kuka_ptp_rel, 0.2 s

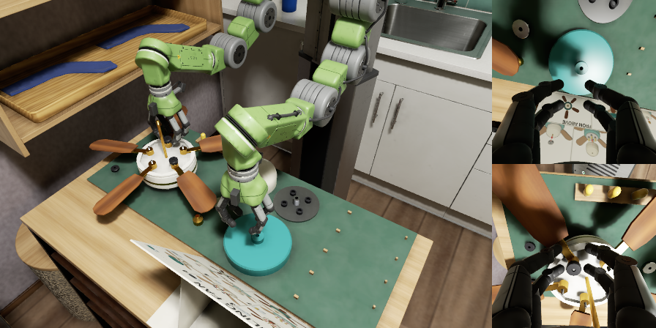R joints -17 0 57 60 111 158 15, 512 -62 109, 0 1 -100, -39 92 1, 33, tips 19 -25 147, 18 25 147, -18 23 147, -18 -24 146. L joints 18 6 61 50 111 158 33, 535 348 139, 0 0 -100, -50 87 0, 31, tips 19 23 146, 18 -24 147, -18 -23 146, -18 24 147. Torso joints 740. Base. Camera 812 760 786, -41 -59 -69, -81 59 -3

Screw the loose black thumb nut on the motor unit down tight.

R: PTP_REL {A1 0.78, A2 -1.10, A3 3.82, A4 -4.13, A5 3.70, A6 -4.26, A7 -18.47}
R: GRIP(32.3)
R: SET_thumb({thumb_x 0.0, thumb_y 1.2, thumb_z -0.2})
L: GRIP(31.2)
